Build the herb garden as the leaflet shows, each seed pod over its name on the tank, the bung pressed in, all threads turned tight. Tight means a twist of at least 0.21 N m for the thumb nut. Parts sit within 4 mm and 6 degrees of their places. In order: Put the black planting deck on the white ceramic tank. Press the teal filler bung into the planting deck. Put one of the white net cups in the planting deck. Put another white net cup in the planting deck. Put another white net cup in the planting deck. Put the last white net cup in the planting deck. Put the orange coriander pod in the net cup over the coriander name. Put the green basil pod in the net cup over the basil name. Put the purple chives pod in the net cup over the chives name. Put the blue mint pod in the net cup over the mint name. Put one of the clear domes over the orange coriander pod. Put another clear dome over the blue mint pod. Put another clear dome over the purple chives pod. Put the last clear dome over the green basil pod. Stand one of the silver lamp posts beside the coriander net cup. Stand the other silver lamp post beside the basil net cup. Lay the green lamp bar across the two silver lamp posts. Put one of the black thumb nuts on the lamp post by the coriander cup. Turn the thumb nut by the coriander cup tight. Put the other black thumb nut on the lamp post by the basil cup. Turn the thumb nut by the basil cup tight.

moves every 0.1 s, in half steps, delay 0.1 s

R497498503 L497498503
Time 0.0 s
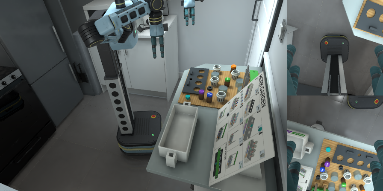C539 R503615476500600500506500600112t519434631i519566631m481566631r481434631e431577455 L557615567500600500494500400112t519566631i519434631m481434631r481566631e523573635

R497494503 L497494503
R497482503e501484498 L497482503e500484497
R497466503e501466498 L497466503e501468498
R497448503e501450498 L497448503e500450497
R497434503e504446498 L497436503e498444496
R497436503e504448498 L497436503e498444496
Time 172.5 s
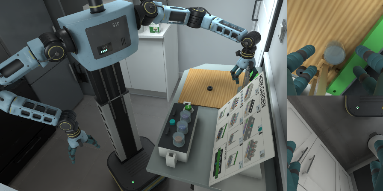C539 R400696390500600500581500558112t519434631i519566631m481566631r481434631e343590390 L611669467500600500599500516058t519537631i519463631m481463631r481537631e556596517

hold
L496510502
L496524502
L496544502
L496558502
L499560502
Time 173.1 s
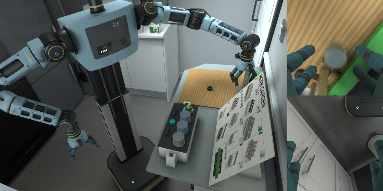C539 R400696390500600500581500558112t519434631i519566631m481566631r481434631e343590390 L611673467500600500599500516058t519537631i519463631m481463631r481537631e556597516

L499552502
L499538502500500500500
L499524502
L496512502
hold
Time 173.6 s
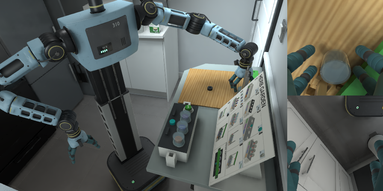C539 R400696390500600500581500558112t519434631i519566631m481566631r481434631e343590390 L611683467500600500599500516058t519537631i519463631m481463631r481537631e555602512

hold
L499498502
hold
Lt500489500i500511500m500511500r500489500
Lt500496500i500506500m500506500r500494500
Lt500496500i500504500m500504500r500496500
Lt500496500i500505500m500505500r500495500
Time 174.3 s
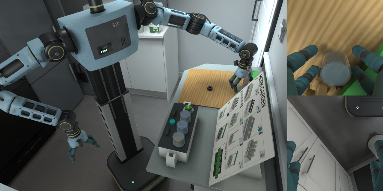C539 R400696390500600500581500558112t519434631i519566631m481566631r481434631e343590390 L611683467500600500599500516046t519531631i519469631m481468631r481532631e555602512

Li500506499m500506499r500494499
Lt500492499i500512498m500513498r500487498
Lt500490497i500515496m500518495r500482495
hold
Lt500503501i500494502m500504500r500497500
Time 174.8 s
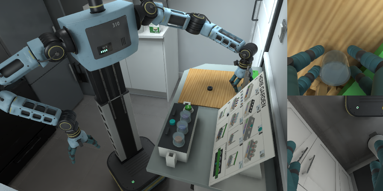C539 R400696390500600500581500558112t519434631i519566631m481566631r481434631e343590390 L611683467500600500599500516028t519523630i519479629m481470631r481530631e555602512

Li500490503r500496500
Lm500505500r500495500
hold
Lm500507499r500493499
Lm500508499r500492499
